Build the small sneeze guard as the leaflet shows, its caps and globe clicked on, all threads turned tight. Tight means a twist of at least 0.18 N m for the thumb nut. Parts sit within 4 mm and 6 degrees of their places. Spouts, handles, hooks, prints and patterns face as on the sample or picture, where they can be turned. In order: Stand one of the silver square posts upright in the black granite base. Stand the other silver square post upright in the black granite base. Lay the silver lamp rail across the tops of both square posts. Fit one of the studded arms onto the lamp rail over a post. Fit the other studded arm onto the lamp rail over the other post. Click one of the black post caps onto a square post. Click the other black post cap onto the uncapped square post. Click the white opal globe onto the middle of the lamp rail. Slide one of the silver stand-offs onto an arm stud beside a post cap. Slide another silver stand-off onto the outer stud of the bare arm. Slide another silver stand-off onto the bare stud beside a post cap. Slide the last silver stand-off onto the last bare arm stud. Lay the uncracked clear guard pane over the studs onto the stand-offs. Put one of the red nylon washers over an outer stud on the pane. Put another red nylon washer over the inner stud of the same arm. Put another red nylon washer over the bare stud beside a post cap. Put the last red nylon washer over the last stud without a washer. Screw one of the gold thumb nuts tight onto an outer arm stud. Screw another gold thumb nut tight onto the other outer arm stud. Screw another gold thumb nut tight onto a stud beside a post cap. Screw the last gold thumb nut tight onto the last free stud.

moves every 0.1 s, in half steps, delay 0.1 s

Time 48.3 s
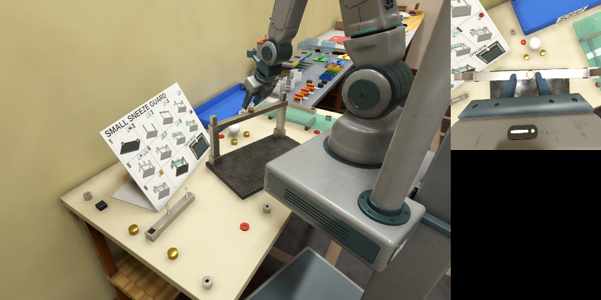C535 R518608469474589537577496563040e554475419

R445486432501460481500
R447490432501460481500
R442498428502456479500
R437510420500452478500
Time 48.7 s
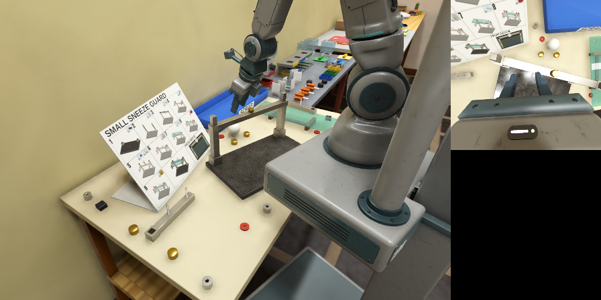C535 R505605453478593530552485584040e546474401

R437520418500450478500
R440532421499450480500
R442542422498450482500
R441548424498450482500e440532483
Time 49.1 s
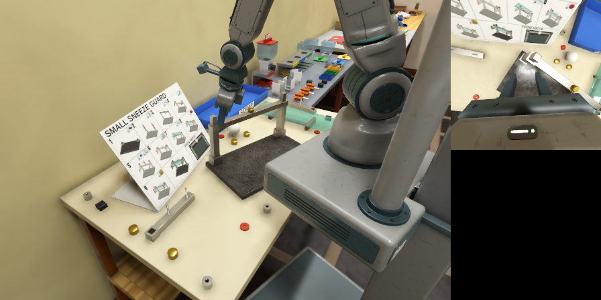C535 R494609439482595524521480596040e538476396

R443548425498450482500e440536483
R444550423496450483500e442538488
R444550423495450485500e444538496
R443550425495450485500
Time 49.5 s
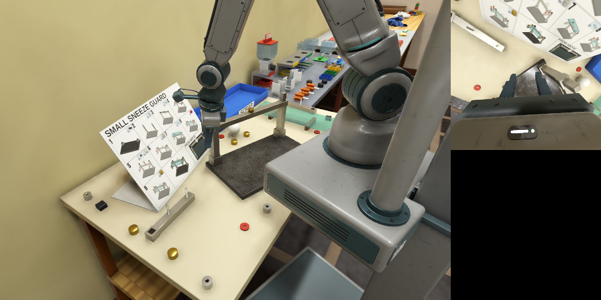C535 R481620421488598515479482596040e523486392

R443550425494448487500
R443550425494448489500
R443548426493450491500
R443548425494450489500
